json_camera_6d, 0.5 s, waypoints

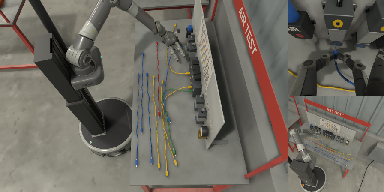R 286 -392 1687, 71 33 62, 2 87 -49, 7, tips 0 -18 174, 30 125 157, 0 12 177, -30 127 155. Base. Camera 1368, -8 -49 -87
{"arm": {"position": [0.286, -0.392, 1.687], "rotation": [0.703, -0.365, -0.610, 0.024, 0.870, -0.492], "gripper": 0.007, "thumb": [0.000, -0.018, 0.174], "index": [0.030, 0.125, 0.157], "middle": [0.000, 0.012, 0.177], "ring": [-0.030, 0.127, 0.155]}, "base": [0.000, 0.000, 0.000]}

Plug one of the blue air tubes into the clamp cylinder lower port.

{"arm": {"position": [0.291, -0.389, 1.697], "rotation": [0.701, -0.365, -0.613, 0.023, 0.871, -0.491], "gripper": 0.000, "thumb": [0.000, 0.010, 0.161], "index": [0.030, 0.127, 0.156], "middle": [0.000, -0.031, 0.149], "ring": [-0.030, 0.127, 0.155]}, "base": [0.000, 0.000, 0.000]}
